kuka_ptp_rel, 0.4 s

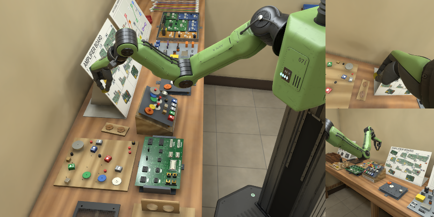R joints 39 31 100 -113 41, 559 -413 241, 0 0 -100, 57 -82 0, 0, tips 15 38 124, 17 58 126, 7 44 63, -10 42 56. Torso joints 714. Base. Camera 776 492 894, -34 -69 -64, -89 46 -2

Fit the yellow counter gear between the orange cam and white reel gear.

PTP_REL {A1 -0.28, A2 0.36, A3 0.86, A4 -0.50, A5 0.16}
SET_base({forward -33.4, left 0.0, turn_left -0.34})
